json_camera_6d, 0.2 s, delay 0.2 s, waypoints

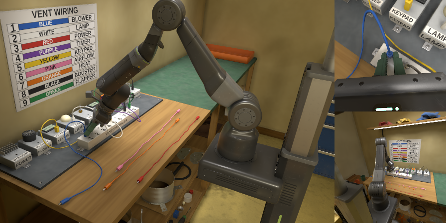R -335 85 1203, -62 75 22, -20 -43 88, 12. Base. Camera 695, 7 -90 -43
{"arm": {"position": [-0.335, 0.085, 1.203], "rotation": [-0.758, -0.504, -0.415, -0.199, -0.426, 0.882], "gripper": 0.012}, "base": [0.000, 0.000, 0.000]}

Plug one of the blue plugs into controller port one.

{"arm": {"position": [-0.335, 0.085, 1.203], "rotation": [-0.759, -0.503, -0.414, -0.200, -0.426, 0.883], "gripper": 0.023}, "base": [0.000, 0.000, 0.001]}
